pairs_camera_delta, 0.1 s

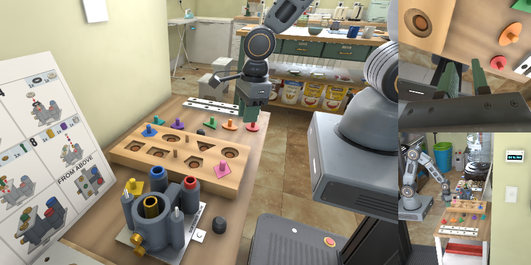R 135 -49 589, -2 84 54, -20 -53 82, 26. Base. Camera 380, 2 -84 -54

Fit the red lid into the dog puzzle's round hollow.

position x=+22 y=-21 z=+38 rotation rx=+0.5 ry=-2.2 rz=-2.1 | base forward=+0 left=+0 turn_left=+0.0
